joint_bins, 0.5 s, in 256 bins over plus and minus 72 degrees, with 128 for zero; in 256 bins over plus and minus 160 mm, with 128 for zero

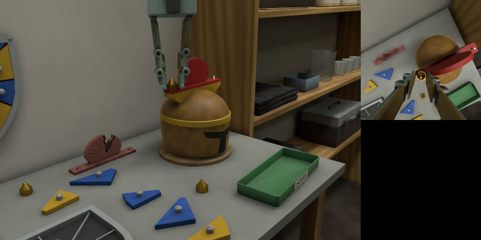R joints -43 51 81 0 48 -102, 698 626 236, 0 0 -100, -58 -82 -1, 33. Torso joints 212. Camera 49 1241 420, 68 -67 -32, -71 -71 -3

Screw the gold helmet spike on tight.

128 128 128 128 128 127 24 128
